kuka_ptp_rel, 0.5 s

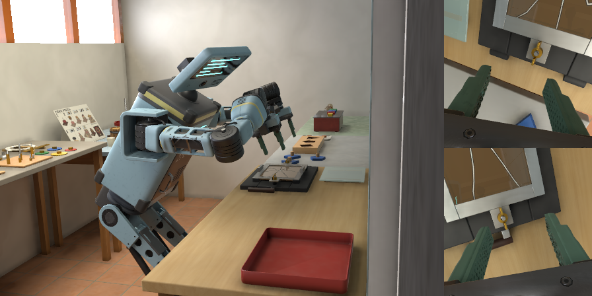R joints 119 22 -67 112 -102 100 -4, 483 -28 157, 30 18 -94, 95 -3 30, 60. L joints 110 55 -55 125 -100 107 -27, 479 263 152, 33 1 -95, -95 0 -33, 60. Torso joints 331. Base. Camera 853 -1860 533, -29 94 -19, 96 29 -4

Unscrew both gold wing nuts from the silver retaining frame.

R: PTP_REL {A1 2.19, A2 -1.85, A3 -7.93, A4 -8.47, A5 8.48, A6 -0.94, A7 -3.08}
R: GRIP(29.5)
L: PTP_REL {A1 3.28, A2 -0.96, A3 -10.64, A4 -7.16, A5 6.13, A6 -3.08, A7 -1.80}
L: GRIP(29.5)
SET_base({forward 0.1, left -0.3, turn_left -0.01})
